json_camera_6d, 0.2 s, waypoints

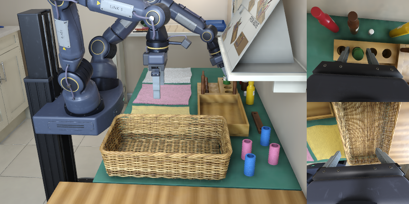R 18 -45 1090, 3 92 39, -12 39 -91, 110. L 354 -124 1640, 45 84 29, -12 39 -91, 52. Base. Camera 611, -4 -92 -39
{"right": {"position": [0.018, -0.045, 1.090], "rotation": [0.992, 0.018, -0.127, -0.124, 0.389, -0.913], "gripper": 0.110}, "left": {"position": [0.354, -0.124, 1.640], "rotation": [0.884, -0.376, -0.279, -0.124, 0.385, -0.914], "gripper": 0.052}, "base": [0.000, 0.000, 0.000]}

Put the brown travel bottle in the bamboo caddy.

{"right": {"position": [0.017, -0.045, 1.090], "rotation": [0.992, 0.017, -0.128, -0.124, 0.389, -0.913], "gripper": 0.110}, "left": {"position": [0.352, -0.157, 1.626], "rotation": [0.882, -0.383, -0.275, -0.115, 0.391, -0.913], "gripper": 0.052}, "base": [0.001, 0.001, 0.000]}
